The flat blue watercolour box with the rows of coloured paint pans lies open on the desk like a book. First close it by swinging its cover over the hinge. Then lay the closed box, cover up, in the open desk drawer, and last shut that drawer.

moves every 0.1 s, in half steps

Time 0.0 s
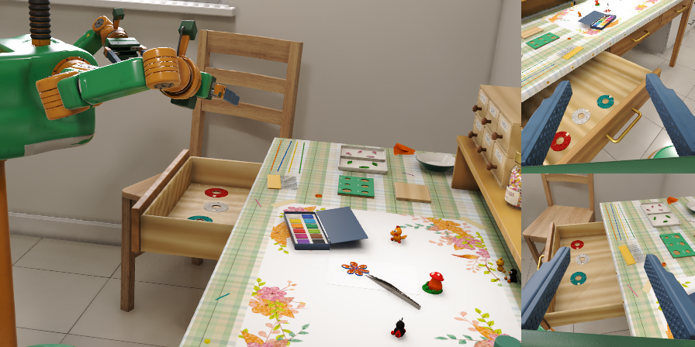C519 R483567551528536589594509467080e423563519 L434579662555531422419499442080e365594696

R498500500 L498500500
R498494500 L498494500
R498480502e500482500 L498480500e500482500
R498462502e500464500 L498464502e500464500
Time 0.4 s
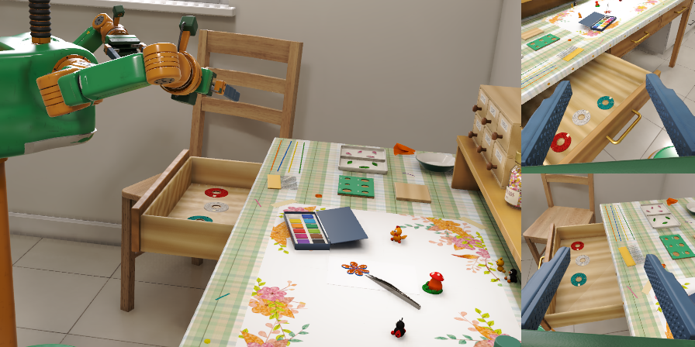C519 R483565552528536589594509467080e424562519 L435576662555531422419499442080e365592696

R496452500e500454500 L496454501e500454500
R496452500e500454500 L496454500e500454500
R498458502e498456500 L498460500e498458500
R498474502e498470500 L498474502e496470498
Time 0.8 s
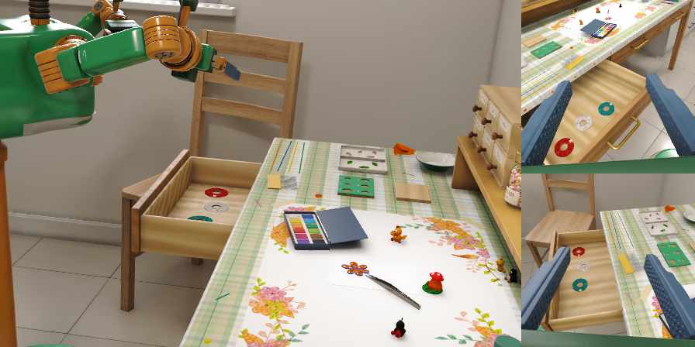C519 R483555551528536589594509467080e423552519 L434567662555531422419499442080e365583696

L498490502
hold
hold
R498498500
hold
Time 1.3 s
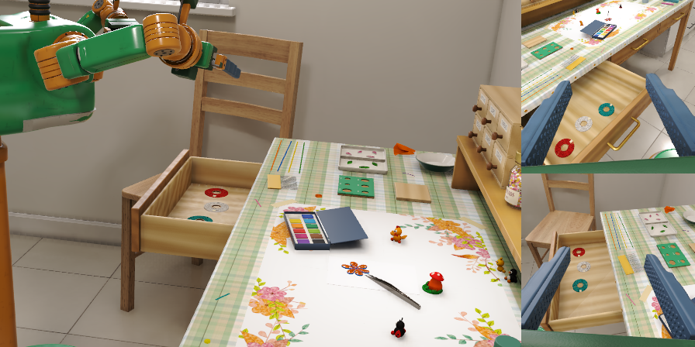C519 R483555551528536589594509467080e423551519 L435567662555531422419499442080e365581696

R500502500500502500500
R504508500498508502500
R512516499496514503500
R522524501495524505500
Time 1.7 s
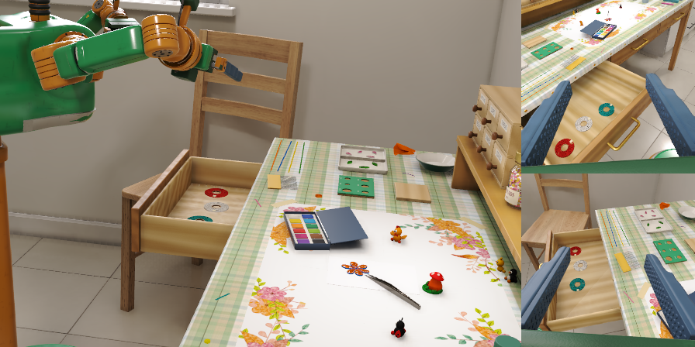C519 R484557551532537587592510462080e422551519 L435567662555531422419499442080e365581696

R530532500493530507500
R532536498493534507500
R533538496491536509486
R535538496491538509500
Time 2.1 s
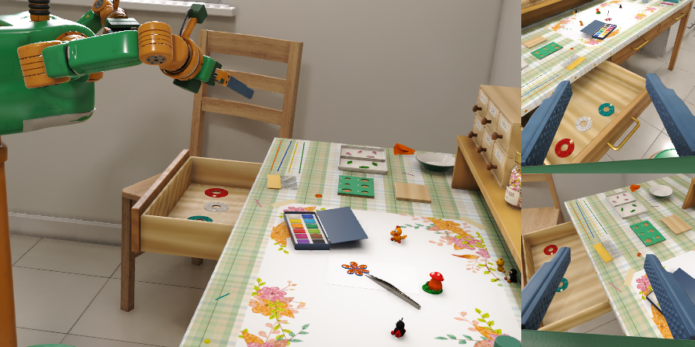C519 R491563551546542578582512445079e415550519 L435567662555531422419499442080e365581696

R533536496491536509482
R533536496493536509500
R533536496493538509487
R533536496491538509500
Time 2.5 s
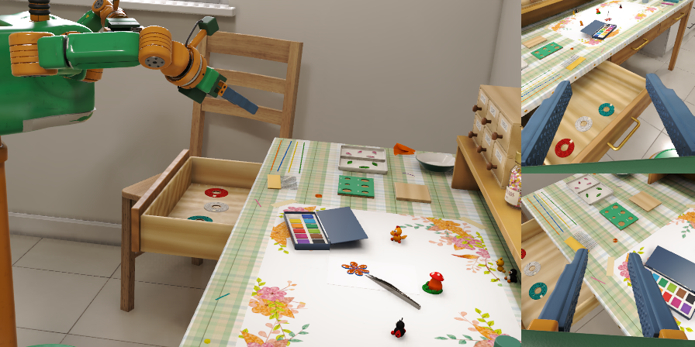C519 R499572551563551559562514423039e411546520 L434567662555531422419499442080e365581696

R533536496491538509487
R531536496491536507500
R531536496491536507486
R531538496493536507500
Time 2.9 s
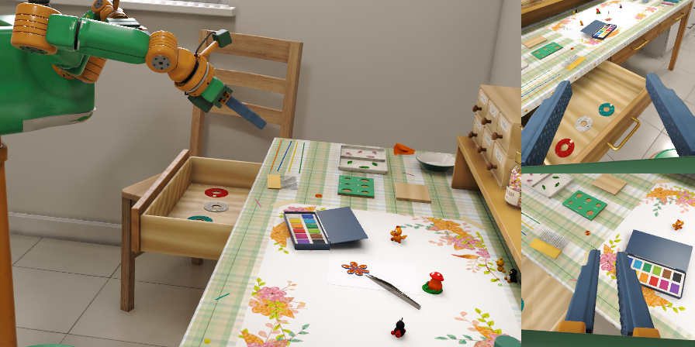C519 R506580550572558538539511409012e414535523 L434567662555531423419499442080e365581696

R529540496493536507488
R529542496493536509500
R529542498493536509500
R529544498493536507500e596444587
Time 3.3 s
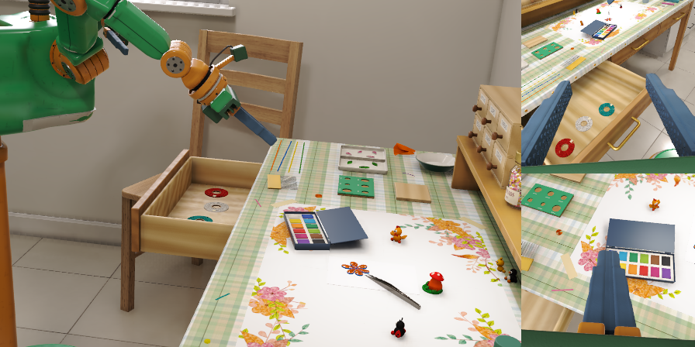C519 R513588549575565516514508401000e428519536 L435567662555531423419499442080e365581696

R527550495491536507500e595470582
R525554491491538509500e591494576
R525558493493534507500e587512565
R527564495493530507500e582530551
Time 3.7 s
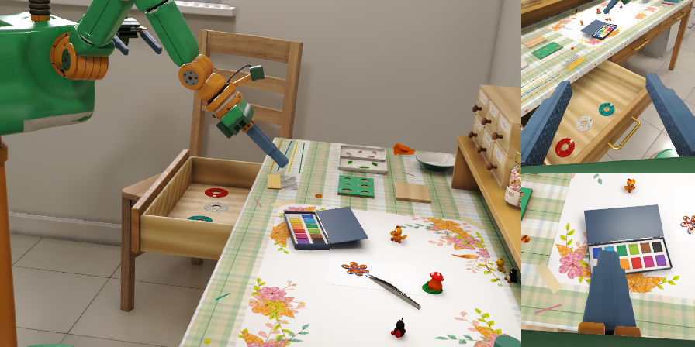C519 R519599548572569493488503401000e447516551 L435567663555531423419499442080e365581696

R523562497495522505500e567538530
R516550498498514504500e545536510
R510530499e525528497
R502514500500502500500
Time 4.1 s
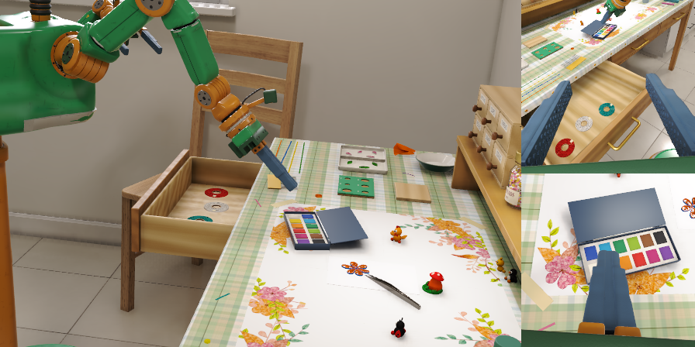C519 R524609548569571484477500403000e457523554 L435567662555531423419499442080e364581696

hold
hold
hold
hold
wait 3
